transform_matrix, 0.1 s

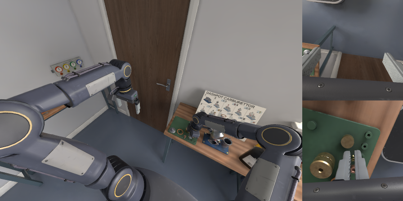R 515 -64 24, 0 0 -100, -96 -27 0, 7. L 331 315 338, 0 0 -100, 0 100 0, 110. Base. Camera 47 37 742, 66 32 -68, 44 -90 0
right matrix: 0.269 -0.963 0.002 0.515 -0.963 -0.269 0.001 -0.064 -0.001 -0.002 -1.000 0.024; gripper: 0.007
left matrix: -1.000 0.000 -0.002 0.331 0.000 1.000 0.000 0.315 0.002 0.000 -1.000 0.338; gripper: 0.110
base: 0.000 0.000 0.000

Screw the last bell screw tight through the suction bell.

right matrix: 0.269 -0.963 0.003 0.515 -0.963 -0.269 0.002 -0.064 -0.001 -0.004 -1.000 0.024; gripper: 0.004
left matrix: -1.000 0.000 -0.001 0.331 0.000 1.000 0.000 0.315 0.001 0.000 -1.000 0.338
